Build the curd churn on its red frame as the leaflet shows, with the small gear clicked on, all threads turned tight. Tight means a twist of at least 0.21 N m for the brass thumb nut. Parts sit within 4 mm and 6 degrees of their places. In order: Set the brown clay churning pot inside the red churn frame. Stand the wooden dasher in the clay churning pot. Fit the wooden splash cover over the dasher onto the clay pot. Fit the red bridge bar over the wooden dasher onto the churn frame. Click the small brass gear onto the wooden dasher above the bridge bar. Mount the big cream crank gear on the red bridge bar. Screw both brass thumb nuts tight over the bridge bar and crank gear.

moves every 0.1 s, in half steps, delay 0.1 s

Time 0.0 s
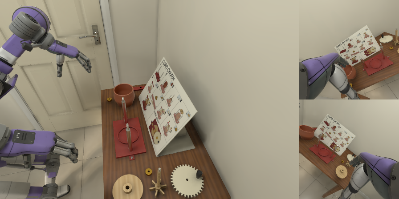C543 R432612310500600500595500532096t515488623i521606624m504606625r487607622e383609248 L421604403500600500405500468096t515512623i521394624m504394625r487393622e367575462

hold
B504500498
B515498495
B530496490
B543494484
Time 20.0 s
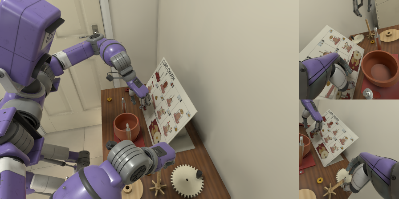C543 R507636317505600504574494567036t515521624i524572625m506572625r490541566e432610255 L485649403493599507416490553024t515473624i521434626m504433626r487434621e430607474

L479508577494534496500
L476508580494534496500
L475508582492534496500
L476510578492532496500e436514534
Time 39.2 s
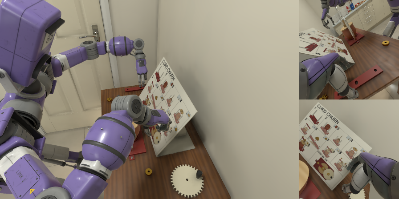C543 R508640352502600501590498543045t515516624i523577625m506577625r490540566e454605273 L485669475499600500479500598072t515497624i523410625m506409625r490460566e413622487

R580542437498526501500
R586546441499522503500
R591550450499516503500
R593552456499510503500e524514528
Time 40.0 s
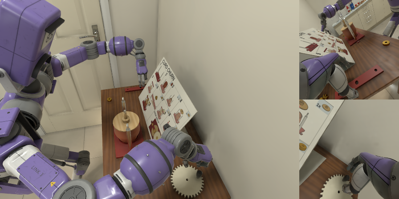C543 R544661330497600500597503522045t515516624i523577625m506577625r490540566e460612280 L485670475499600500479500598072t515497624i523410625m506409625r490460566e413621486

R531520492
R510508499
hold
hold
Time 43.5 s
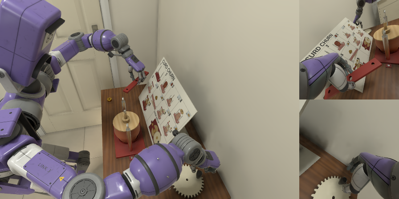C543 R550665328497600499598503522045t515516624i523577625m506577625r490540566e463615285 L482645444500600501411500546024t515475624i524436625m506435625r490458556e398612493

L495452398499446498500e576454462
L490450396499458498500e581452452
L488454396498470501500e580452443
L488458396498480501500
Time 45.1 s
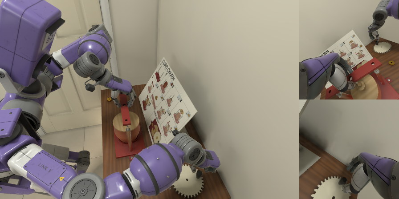C543 R550665328497600499598503522045t515516624i523577625m506577625r490540566e463615285 L474628380501600500402501478024t515475624i524436625m506435625r489456555e441586450

L500508500500498500500
L500518500t504475492m499513495
L500524500
L500526500
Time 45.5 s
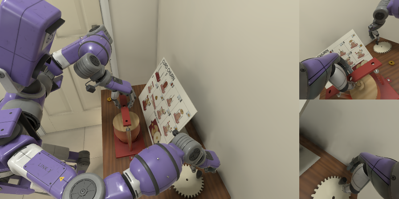C543 R550665328497600499598503522045t515516624i523577625m506577625r490540566e463615285 L474630380501600500403500477024t515475624i524436625m506435625r489456555e442587449

L498532501
L498536501
L498544501
L500542500
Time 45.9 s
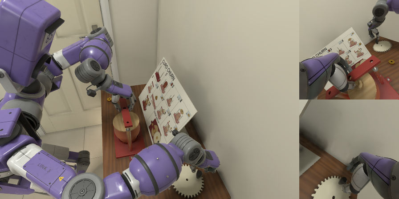C543 R549664328497600499598503522045t515516624i523577625m506577625r490540566e463615285 L473636380501600500403501477015t517469623i523439625m505439624r489456555e443592450

L500518500t499488496i499508498m500506498
L501510502i499505499
Lm501503500
L501508502501498502500t496491497m501503501
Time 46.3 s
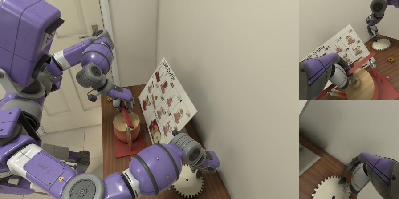C543 R549664328497600499598503522045t515516624i523577625m506577625r490540566e463615285 L473639380501600500403501477000t520458621i522447623m505447621r489456555e443593450

L501508502t495496499i500501500m501500502
Lt494501501i501499501m500498503
Lt494501501i501498501m500497503
Lt494503501i501497501m500495504
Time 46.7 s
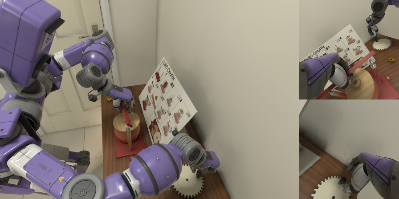C543 R549664328497600499598503522045t515516624i523577625m506577625r490540566e463615285 L473639380501600500403501476000t519461622i523447623m506448621r489456555e443592449

Lt497502500m501493504r501501501
Lt499502500r501501502
L501506502m501494504r500502504
L501500502i500500501r500501504
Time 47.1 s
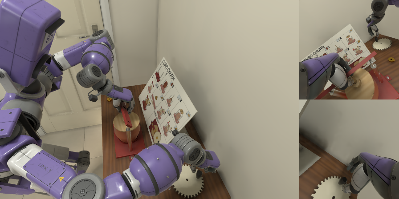C543 R550664328497600499598503522045t515516624i523577625m506577625r490540566e463615285 L473639380501600500403501476004t515465623i524444624m506448621r490457556e443592449

L500498500t500501501m500495504r500501504
Lt500502501i500495501m500490504r500501506
Lm500489504
Lm500488504r500501504
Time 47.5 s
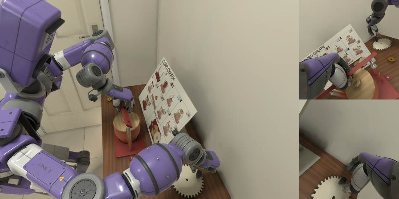C543 R550664328497600499598503522045t515516624i523577625m506577625r490540566e463615285 L473639380501600500403501476008t515467624i524441625m506446622r490459563e443592449

hold
Lm500501500
Lt500501501i497504500m498507500
Lt501497501
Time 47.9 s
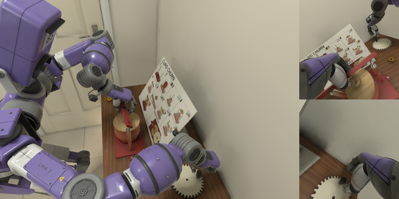C543 R550664328497600499598503522045t515516624i523577625m506577625r490540566e463615285 L473639380500600500403500476015t515468624i524439626m506437626r490460566e443592449

Lt501495500m498505499
Lt501492499
Li500501500
Lt501495498i500504499
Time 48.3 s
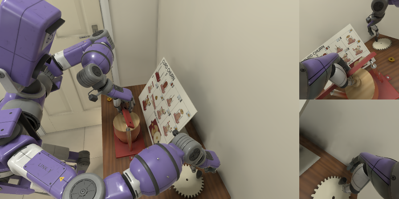C543 R550665328497600499598503522045t515516624i523577625m506577625r490540566e463615285 L473639380500600500403500476008t515465625i521441626m504443625r490460566e443592449

Lt500497498i500506498
Lt500499497i500508497
Lt500501498i500508497
Lt500502499
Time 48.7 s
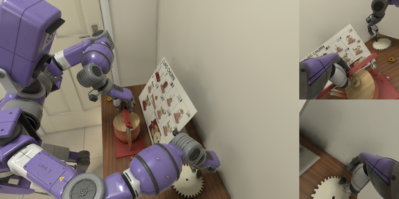C543 R550665328497600499598503522045t515516624i523577625m506577625r490540566e463615285 L473639380500600500403500476006t515464624i521444625m504443625r490460566e443592449

Lt499502501i499503499
hold
hold
L500496500t500496501i500494502
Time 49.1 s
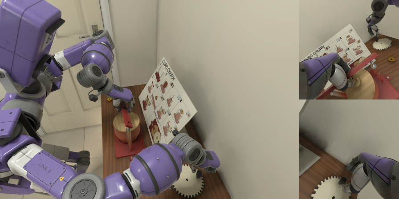C543 R550665328497600499598503522045t515516624i523577625m506577625r490540566e463615285 L473639380500600500403500476008t515468624i521447624m504443625r490460566e443592449

L500494500t501494501i501492503
L500492500t501494501i502491503e496488501
L498490501t502494500
L500488500t501496499i501502499
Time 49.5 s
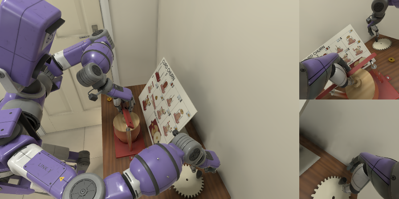C543 R550665328497600499598503522045t515516624i523577625m506577625r490540566e463615285 L473638380500600500403500476009t515465625i522438627m504443625r490460566e443591449

L500488500t501499498m501501500
L500488500
L500490500t499505500
L500492500t498508500
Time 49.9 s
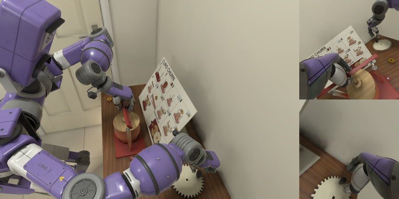C543 R550665328497600499598503522045t515516624i523577625m506577625r490540566e463615285 L473636380500600500403500476006t516463624i523439626m504443626r490460566e443590449

Lt498510500
Lt498507500m499501499
L500500500t499501501
Lt501495500i501504499m501501499
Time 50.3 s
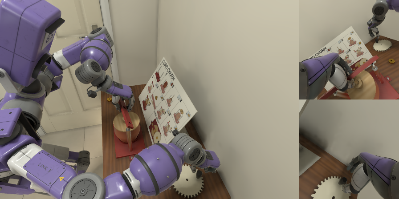C543 R550665328497600499598503522045t515516624i523577625m506577625r490540566e463615285 L473635380500600500403500476017t514474624i523439626m504443625r490460566e442589449

Lt502487498i500507498m502504499r500500499
Lt502482495i499510497m502507497r500500497
Lt502482495i498511496m501509496
Li499511496m500509496r500500497
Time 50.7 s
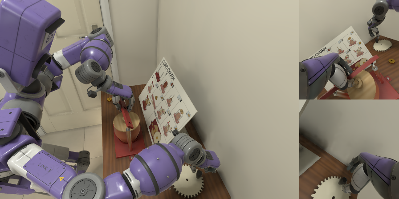C543 R550665328497600499598503522045t515516624i523577625m506577625r490540566e463615285 L473635380500600500403500476003t516463623i523444625m506446624r490460564e442589449

Lt500492497r500500497
Lt500493497i499509497
Lt500492497r500499497
Li498505498r500499497
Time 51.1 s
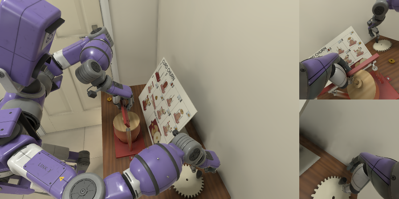C543 R550665328497600499598503522045t515516624i523577625m506577625r490540566e463615285 L473635380500600500403500476000t516460622i523448624m506451622r490460561e442589449

L500496500m500503499
L501484502t501491497r500499498
L500470506500502500500r500499498
L496468520501506497500i499506498
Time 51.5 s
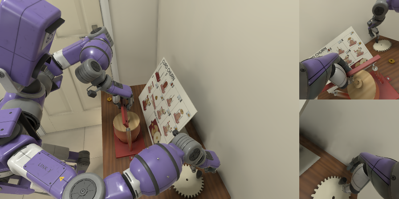C543 R550665328497600499598503522045t515516624i523577625m506577625r490540566e463615285 L473633380500600500403500477000t515459622i522448624m506451623r490458557e442588450

L492474539501510496500r500499499
L490486556501514496500
L489494567501516496500
L489500573501518496500e445520582
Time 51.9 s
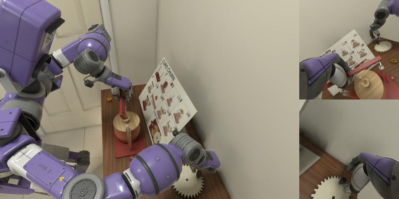C543 R550665328497600499598503522045t515516624i523577625m506577625r490540566e463615285 L472629389504600500401504485000t515459622i523449624m506451623r490457556e435590462

L489500573500518494500e437524583
L489500573500518494500e431528578
L489500573501518496500t500492497e426530574
L489500573501518496500e419530567
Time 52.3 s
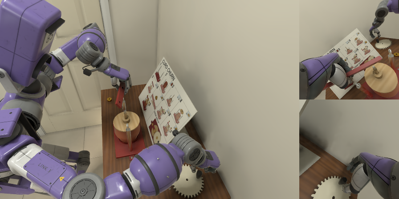C543 R550664328497600499598503522045t515516624i523577625m506577625r490540566e463615285 L470629405508600500400508498000t515459622i523449624m506451623r490457556e420595479

L487500574501518496500e411534566
L487500574500518494500e409536554
L490504575498518494500e402536548
L490510571498518494500e402534540
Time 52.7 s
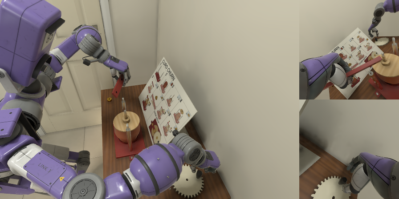C543 R550665328497600499598503522045t515516624i523577625m506577625r490540566e463615285 L468629419512599499401512510000t515459622i522449624m506451623r490457556e405601489

L490520569498518494500
L490532565500516494500
L492546558498514494500
L494556544498514494500
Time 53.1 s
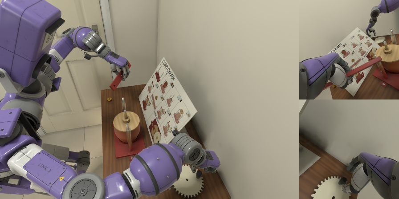C543 R550665328497600499598503522045t515516624i523577625m506577625r490540566e463615285 L465635435517599496404517524000t515459622i522449624m506451623r490457556e381610496

L496566533498512494500
L499570522498508494500
L499572515498506494500
L498572511499506496500
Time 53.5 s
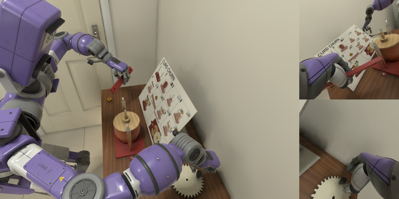C543 R550665328497600499598503522045t515516624i523577625m506577625r490540566e463615285 L465647441520598493407521531000t515459622i522449624m506451623r490457556e373613496

L498574511499506496500
L499572511499506496500
L499568511499506496500
L501562508
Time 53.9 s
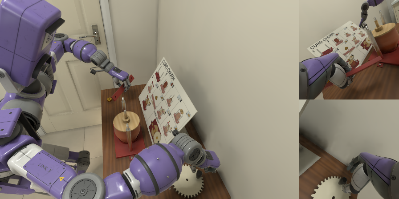C543 R550665328497600499598503522045t515516624i523577625m506577625r490540566e463615285 L465664444523597491410524535000t515459622i522449624m506451623r490457556e369616496

L499552504499502498500
L498542501
L501536502
L500530500
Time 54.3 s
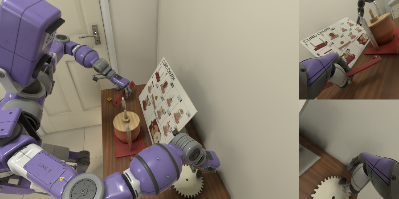C543 R550665328497600499598503522045t515516624i523577625m506577625r490540566e463615285 L465675445524597490410526537000t515459622i522449624m506451623r490457556e370618496

L500524500t500492497
L500522500
L500518500
L500510500
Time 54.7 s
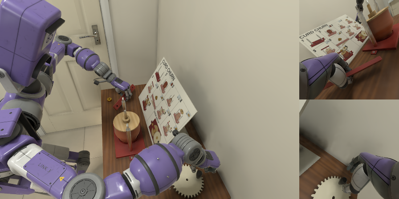C543 R550665328497600499598503522045t515516624i523577625m506577625r490540566e463615285 L465680445524597490410525536000t515459622i522449624m506451623r490457556e371619496

L500502500
hold
hold
Lt500496499i500503499m500502499
L500498500t499500500i500501500m500501500
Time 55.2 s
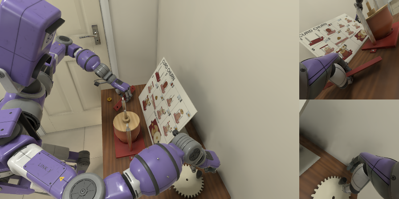C543 R550665328497600499598503522045t515516624i523577625m506577625r490540566e463615285 L465682445524597490410525536000t515459622i523449624m506451623r490457556e371619496

L500496500t500501500i500499500m500499500
L500494500t500501500i500498500m500498500
L500494500t500502500i500498500m500497500
L500494500t500502500i500497500m500497500
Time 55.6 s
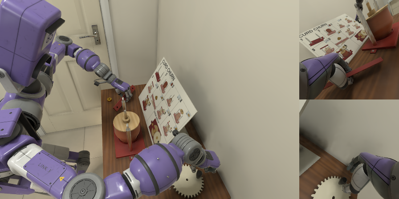C543 R550665328497600499598503522045t515516624i523577625m506577625r490540566e463615285 L465681445524597490410525536000t515462622i523447624m506450623r490457556e371619496

L500494500t500511501i501488500m500485501r500501504
L500494500t500520501i501486500m500482501r500502506
L500494500t500528500i500480501m499475500r500503507
L500496500t501527500i500480501m500477501r500501505
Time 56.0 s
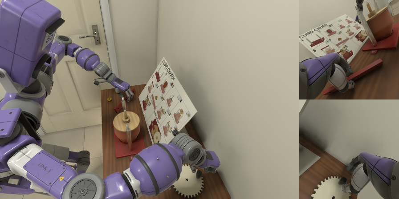C543 R550665328497600499598503522045t515516624i523577625m506577625r490540566e463615285 L465680445524597490410526536027t515477624i524434624m506434624r490459560e371619496

L500496500t500515500i500483501m500483501r500500504
Lt500503501i500490500m501492501
Lr500500502
hold
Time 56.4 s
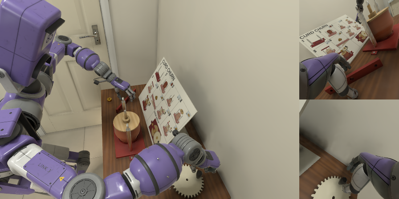C543 R550665328497600499598503522045t515516624i523577625m506577625r490540566e463615285 L465679445524597490410525536065t515495624i524414625m507414625r490459566e371619496

Lt500498500
hold
L498500501500502500500t500498500
L489502506501506502500t500499500
L480502511501508504500
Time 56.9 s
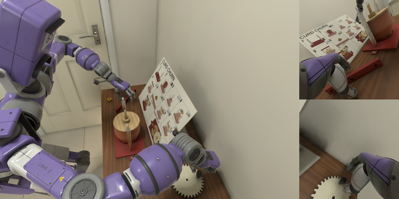C543 R550665328497600499598503522045t515516624i523577625m506577625r490540566e463615285 L465679445523597490411525537064t515493624i524414625m507414625r490460566e371619496

L477500512502510506500t500501500
L477500512502510506500
L482498510501506504500
L484498510
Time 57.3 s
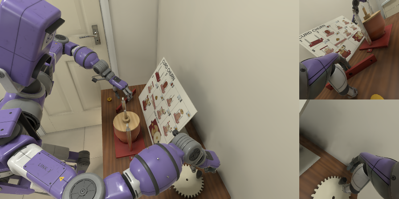C543 R550665328497600499598503522045t515516624i523577625m506577625r490540566e463615285 L460680447519598490412522543063t515492624i524414625m507414625r490460566e366617496

L484498508
L485498507
hold
L498500501
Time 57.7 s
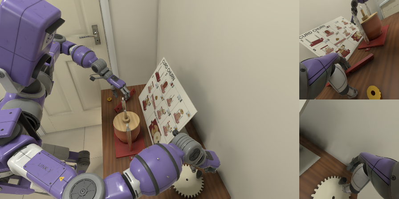C543 R550665328497600499598503522045t515516624i523577625m506577625r490540566e463615285 L457679449519598490413521544064t515493624i524414625m507414625r490460566e363616496

hold
hold
L512502492506502513500
L524504483512502523500
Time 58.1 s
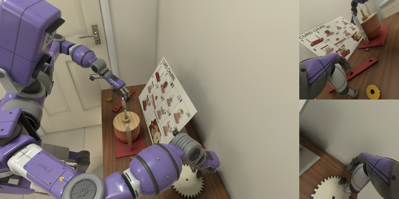C543 R550665328497600499598503522045t515516624i523577625m506577625r490540566e463615285 L456679449519598490413521544064t515493624i524414625m507414625r490460566e362616495

L530508482515500525500
L525510485513500521500e570504502
L514510491507500515500e546500499
L505506496
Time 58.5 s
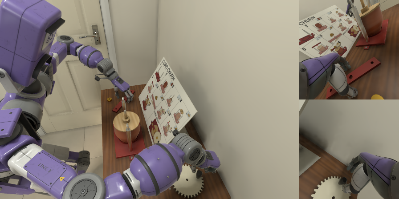C543 R550665328497600499598503522045t515516624i523577625m506577625r490540566e463615285 L461681446502600499411502546064t515493624i524414625m507414625r490460566e376618496

L500506500
L500502500
hold
hold
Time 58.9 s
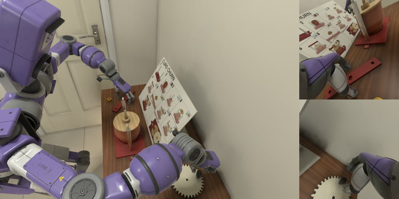C543 R550665328497600499598503522045t515516624i523577625m506577625r490540566e463615285 L461682446499600500411500546064t515493624i524414625m507414625r490460566e379618496

Lt500497500i500503500m500503500
Lt500492500i500508500m500508500
Lt500488500i500512500m500512500
Lt500489500i500512500m500512500
Lt500490500i500512500m500512500
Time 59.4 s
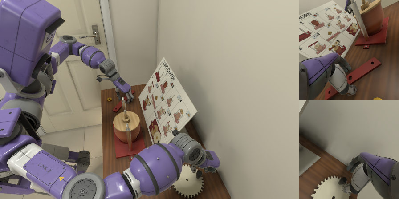C543 R550665328497600499598503522045t515516624i523577625m506577625r490540566e463615285 L461682446500600500411500546042t515482624i524425625m507425625r490460566e379618496

Lt500490500i500512500m500512500
Lt500490500i500508500m500510500
Lt500491500i500506500m500505500
Lt500495499i500503499m499502499
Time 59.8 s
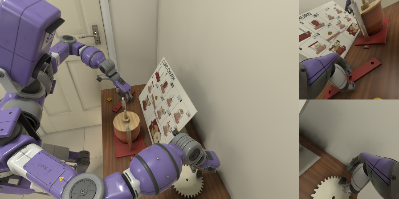C543 R550665328497600499598503522045t515516624i523577625m506577625r490540566e463615285 L461682446500600500411500546026t515476625i524434626m507434626r490460566e379618496

Lt501486495i499508497m499506496r500500497
Lt502477492i498512496m499511495
Lt502475491i498513496r500500497
Lt503474492i498514496m500512496r500500497
hold
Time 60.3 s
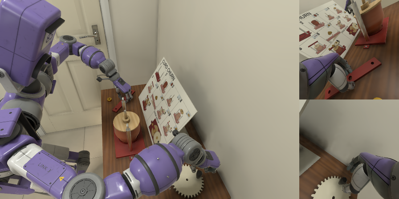C543 R550665328497600499598503522045t515516624i523577625m506577625r490540566e463615285 L461682446499600500411500546024t515474624i524435625m506434625r490460563e379618496

Lm499513495r500500497
Lr500499497
hold
L500496500r500499497
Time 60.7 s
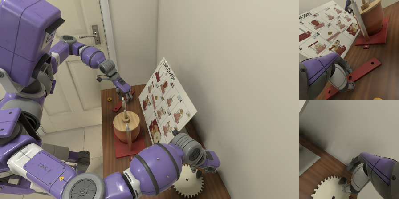C543 R550665328497600499598503522045t515516624i523577625m506577625r490540566e463615285 L461682446500600500411500546024t515474624i524435625m506435625r490459559e379618496

L499470498
L501438491
L504414473502502499500m500512495r500499499
L504402456500504500500
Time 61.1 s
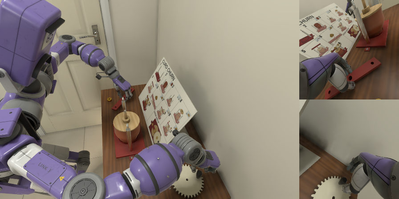C543 R550665329497600499598503522045t515516624i523577625m506577625r490540566e463615285 L461673444500600500411500546024t515475624i524435626m506435625r490458557e379616496

L505398446500506500500
L505402441500506500500e549472496
L506402437500508500500
L506402437
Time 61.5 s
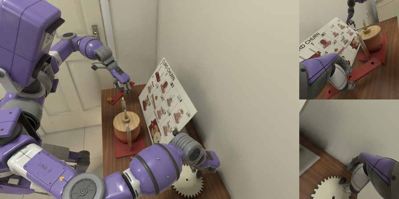C543 R550665328497600499598503522045t515516624i523577625m506577625r490540566e463615285 L462655434500600500413500549024t515475624i524435625m507435625r490457556e385613496

L508406436
L511410433
L519420424498492501500e580444462
L526430413500482500500
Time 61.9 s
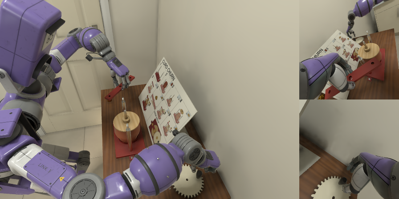C543 R550664329497600499598503522045t515516624i523577625m506577625r490540566e463615285 L465633419500600500414500550024t515475624i524435625m507435625r490457556e405602490

L531452409500472500500
L535472410500466500500
L534490419499464498500
L528502427499462498500
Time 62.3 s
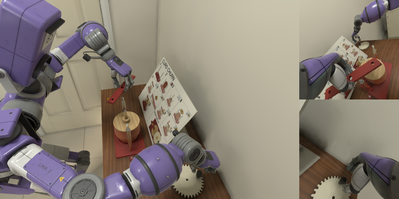C543 R550665328497600499598503522045t515516624i523577625m506577625r490540566e463615285 L470624402499600500406499534024t515475624i524435625m507435625r490457556e419593479

L518508441499464498500e550466435
L509512451499464498500e541470435
L502512457499462498500e536474437
L497514459500462500500e532476439
